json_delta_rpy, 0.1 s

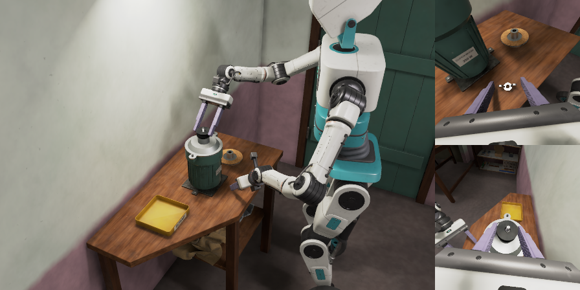R 569 102 268, 23 69 -68, 95 -31 0, 58. L 408 116 21, 41 -55 -73, -80 -60 0, 74. Base. Camera 204 1543 1252, 17 -80 -58, -98 -20 -1

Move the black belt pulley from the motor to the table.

{"right": {"position": {"x": 0.0, "y": 0.2, "z": 8.0}, "grip": 0.37}, "left": {"position": {"x": -0.1, "y": 0.0, "z": 7.0}}}
